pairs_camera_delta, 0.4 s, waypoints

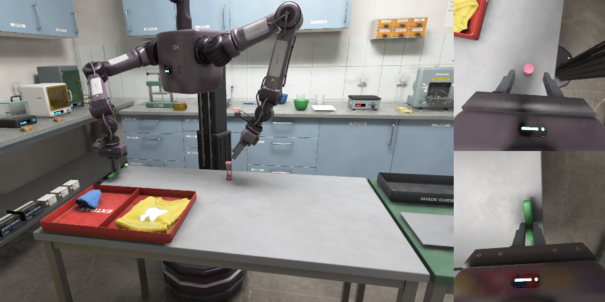R -497 90 1265, 2 95 32, -98 -5 20, 15. L 34 10 1191, -56 77 32, 10 -32 94, 60. Base. Camera 509, -2 -95 -32

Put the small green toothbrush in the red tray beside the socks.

R: position x=+3 y=-22 z=-17 rotation rx=-0.4 ry=-6.1 rz=-1.7 grip=-4 | L: position x=+0 y=+0 z=+0 | base forward=+0 left=+0 turn_left=+0.0
